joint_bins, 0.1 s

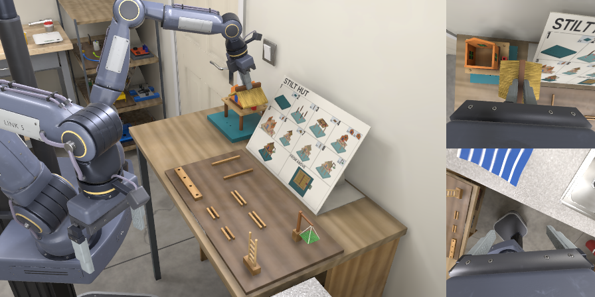R joints 23 -12 2 96 -18 88 9, 290 -403 303, 0 0 -100, -50 -87 0, 110. L joints 17 17 3 79 -27 63 21, 516 432 240, 27 15 -95, 51 -86 1, 11. Torso joints 574. Base. Camera 511 -907 827, -5 84 -54, 100 6 0

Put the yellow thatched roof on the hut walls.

128 128 128 128 128 128 128 255 136 131 127 115 134 133 114 0 128 128 128 128
